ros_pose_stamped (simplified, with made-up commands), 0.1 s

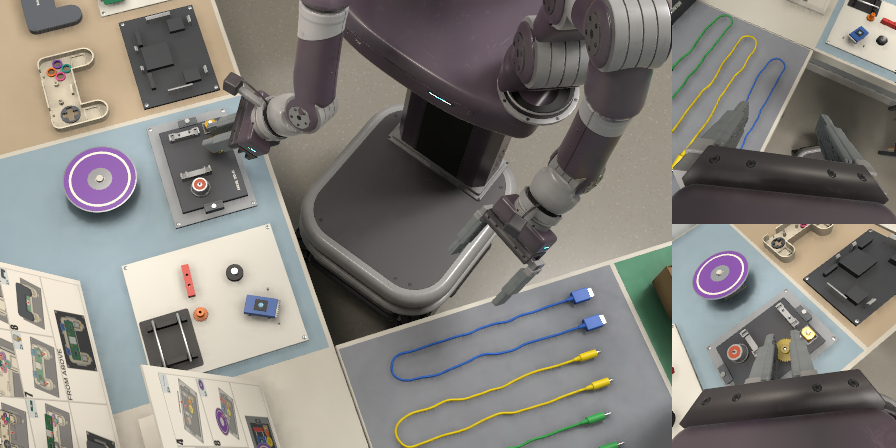R 395 -200 48, 32 -64 -70, -90 -44 -1, 21. L 342 285 105, 66 -14 -74, -28 -96 -7, 94. Base. Camera 938 395 1521, -34 -21 -92, -61 79 4
right_pose: {position: {x: 0.3949, y: -0.1996, z: 0.0479}, orientation: {x: 0.781, y: -0.489, z: 0.332, w: 0.200}}
right_gripper: {position: 0.0205}
left_pose: {position: {x: 0.3422, y: 0.2851, z: 0.1055}, orientation: {x: 0.922, y: -0.146, z: 0.358, w: 0.020}}
left_gripper: {position: 0.0940}
base: {forward: 0.0000, left: 0.0000, turn_left: 0.000}

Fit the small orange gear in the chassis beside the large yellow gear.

right_pose: {position: {x: 0.3946, y: -0.1993, z: 0.0563}, orientation: {x: 0.781, y: -0.489, z: 0.332, w: 0.200}}
right_gripper: {position: 0.0265}
left_pose: {position: {x: 0.3422, y: 0.2851, z: 0.1054}, orientation: {x: 0.922, y: -0.146, z: 0.359, w: 0.020}}
